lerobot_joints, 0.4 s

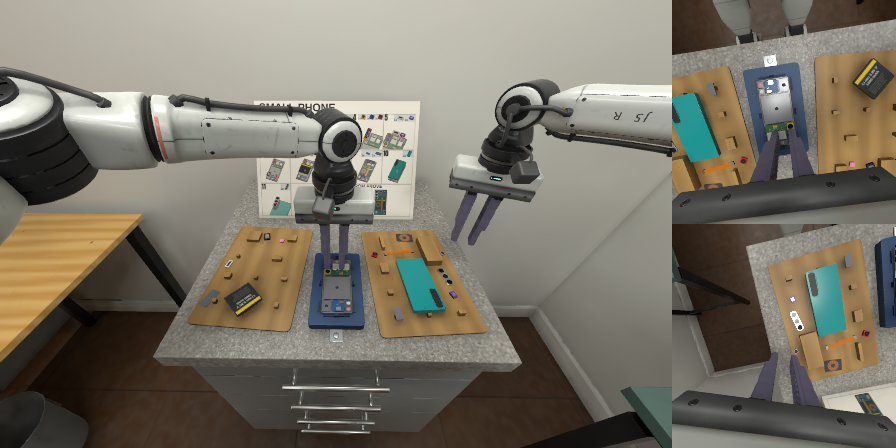R joints 114 41 -117 82 -70 82 -123, 532 -274 67, 0 1 -100, 36 93 1, 22. L joints 106 8 -106 78 109 -80 65, 486 3 39, 0 0 -100, 2 100 0, 17. Torso joints 310. Base. Head 0 40. Camera 155 0 418, 77 0 -64, 0 -100 0
{"right_j1.pos": 114.4, "right_j2.pos": 41.2, "right_j3.pos": -117.0, "right_j4.pos": 82.1, "right_j5.pos": -70.4, "right_j6.pos": 82.4, "right_j7.pos": -123.4, "right_grip.pos": 18, "left_j1.pos": 106.0, "left_j2.pos": 8.0, "left_j3.pos": -106.5, "left_j4.pos": 78.0, "left_j5.pos": 108.9, "left_j6.pos": -80.3, "left_j7.pos": 65.0, "left_grip.pos": 14, "t1.pos": 309.8, "forward.pos": 0.0, "left.pos": 0.0, "turn_left.pos": 0.0, "pan.pos": 0.0, "tilt.pos": 40.1}

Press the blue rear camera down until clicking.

{"right_j1.pos": 114.1, "right_j2.pos": 40.9, "right_j3.pos": -117.0, "right_j4.pos": 81.4, "right_j5.pos": -70.2, "right_j6.pos": 82.4, "right_j7.pos": -123.8, "right_grip.pos": 18, "left_j1.pos": 104.0, "left_j2.pos": 7.7, "left_j3.pos": -107.2, "left_j4.pos": 77.6, "left_j5.pos": 107.5, "left_j6.pos": -78.9, "left_j7.pos": 65.1, "left_grip.pos": 14, "t1.pos": 309.6, "forward.pos": 0.0, "left.pos": 0.0, "turn_left.pos": 0.0, "pan.pos": 0.1, "tilt.pos": 40.1}
